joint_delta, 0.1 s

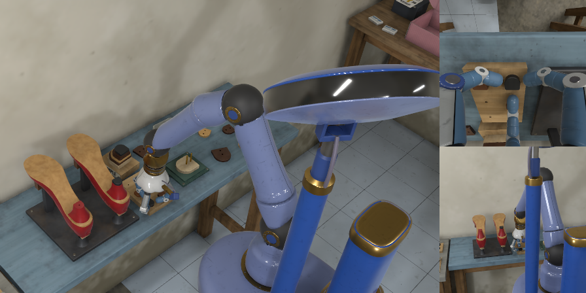R joints -8 23 3 121 -4 33 -44, 456 70 24, 6 0 -100, 53 85 3, 33, tips 0 -24 132, 21 12 133, -22 13 132. Torso joints 479. Base. Camera -392 917 1373, 44 -59 -68, -73 -67 12

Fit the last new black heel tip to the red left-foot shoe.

R500506499502499491501493t500502500i496497500m504498500 B500500500
